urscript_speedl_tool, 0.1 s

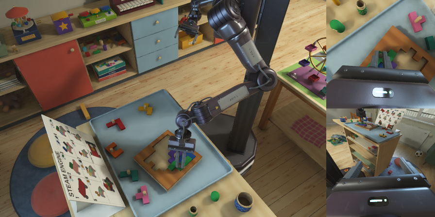R 94 909 1423, -39 30 -87, -92 -23 33, 110. L 27 976 560, -10 86 -50, -98 0 20, 12. Base. Camera 1036, -4 74 67, 100 5 0

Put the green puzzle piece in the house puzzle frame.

speedl(in_tool([0.000, 0.000, 0.000, 0.00, 0.00, 0.00]), a=5) # right
rq_move(0) # right
speedl(in_tool([-0.014, 0.001, 0.018, 0.00, 0.00, 0.00]), a=5) # left
rq_move(240) # left
set_base([0.000, 0.000, 0.00])
